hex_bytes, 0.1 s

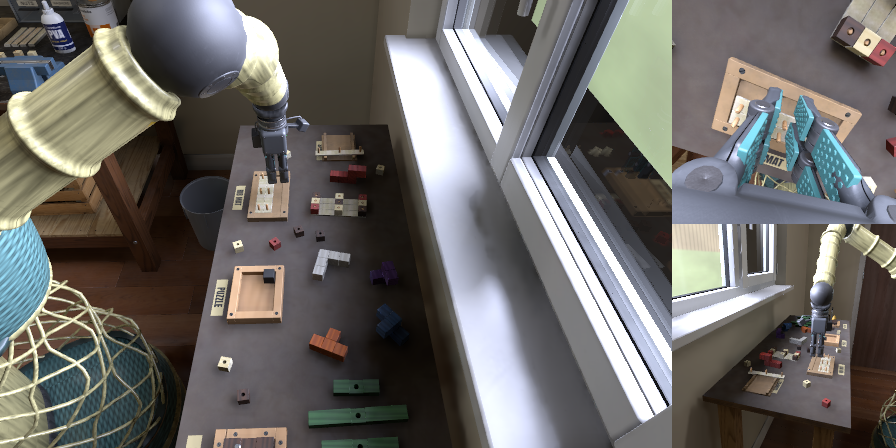R -136 709 833, 0 100 1, 14 1 -99, 16. Base. Camera 779, 1 73 68, 100 -1 0

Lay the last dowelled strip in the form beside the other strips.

8637BC7E48017FF74BDB6800800800
